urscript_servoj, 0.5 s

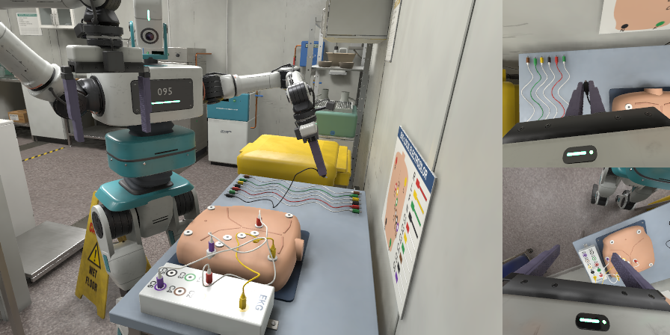R joints -22 137 47 107 135 -90 46, 370 -239 373, 0 0 -100, 0 100 0, 128. L joints 110 64 -111 113 75 -83 -94, 493 361 185, 30 22 -93, 59 -80 0, 14. Torso joints 378. Base. Camera 1048 -482 538, -68 65 -34, 68 73 3
servoj([-0.3818, 2.3831, 0.8268, 1.8739, 2.3560, -1.5773, 0.7977]) # right
rq_move(0) # right
servoj([1.9286, 1.1087, -1.9308, 1.9689, 1.3156, -1.4410, -1.6364]) # left
rq_move(228) # left
set_torso([0.378])
set_base([0.000, 0.000, 0.0000])

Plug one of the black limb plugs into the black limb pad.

servoj([-0.3822, 2.3825, 0.8266, 1.8747, 2.3558, -1.5762, 0.7983]) # right
servoj([1.9134, 0.9427, -1.8277, 1.9362, 1.7379, -1.5263, -1.4835]) # left
rq_move(254) # left
set_base([0.000, 0.000, -0.0003])
